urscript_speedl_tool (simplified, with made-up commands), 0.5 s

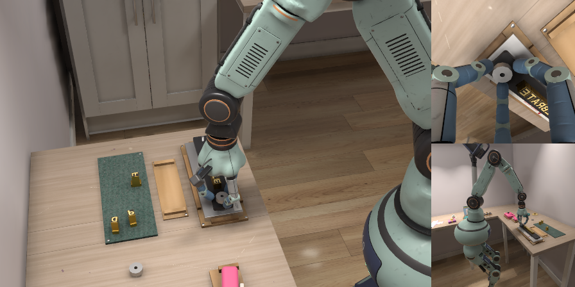R 10 861 834, 0 100 0, -46 0 89, 31, tips 0 -23 146, 20 12 147, -21 11 147. Base. Camera 922, 0 65 76, 100 0 0

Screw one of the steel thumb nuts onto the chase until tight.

speedl(in_tool([0.000, 0.000, 0.000, 0.00, 0.00, -2.22]), a=5)
rq_move(199)
set_thumb([0.000, 0.000, 0.000])
set_index([0.000, 0.000, 0.000])
set_middle([0.000, 0.000, 0.000])
set_base([0.000, 0.000, 0.000])
